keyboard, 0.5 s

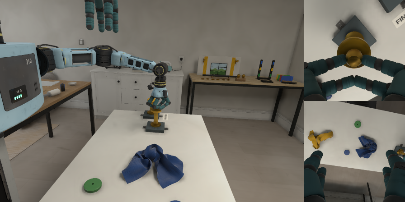R -112 -27 466, 0 100 0, -8 0 100, 112, tips 19 -66 131, 19 66 131, -19 66 131, -19 -66 131. L 47 362 909, -1 100 0, 76 0 64, 18, tips 19 17 108, 19 -18 109, -19 -5 103, -19 6 103. Base. Camera 475, 1 32 95, 100 -3 0

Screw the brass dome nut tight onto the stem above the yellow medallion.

L> a19 w3 e64 x15 thumb 0 2 2 index 0 -2 3 middle 0 -3 3 ring 0 3 2
